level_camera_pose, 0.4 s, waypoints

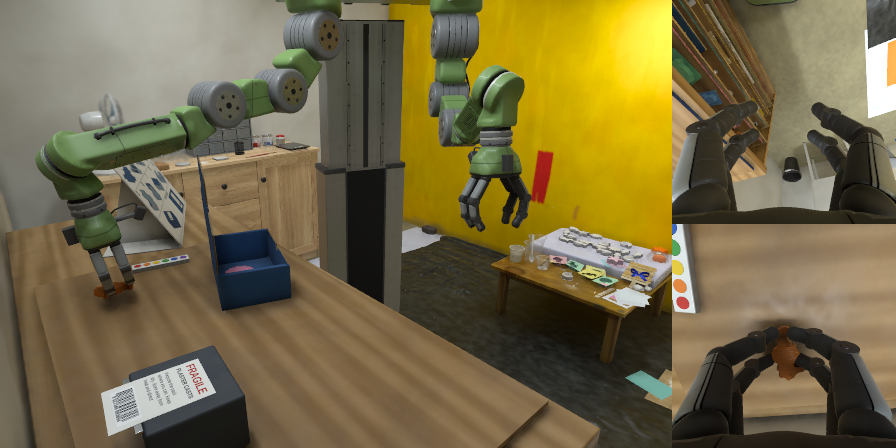R -436 388 761, 12 99 8, 56 0 -83, 8, tips 19 -12 144, 18 11 143, -18 20 146, -18 -20 146. L 312 296 821, 3 99 -13, 98 0 21, 60, tips 18 38 147, 18 -38 147, -18 -38 147, -18 37 146. Base. Camera 442, -1 34 94, 100 2 0
R391597440512599508556500417008t500500500i500500500m500500500r500500500 L578574455503599487598500521060t500500500i500500500m500500500r500500500 B500500500

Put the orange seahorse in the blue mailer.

R392597440512599508556500417006t500501500i500498500m500490497r500510497 Li500499500
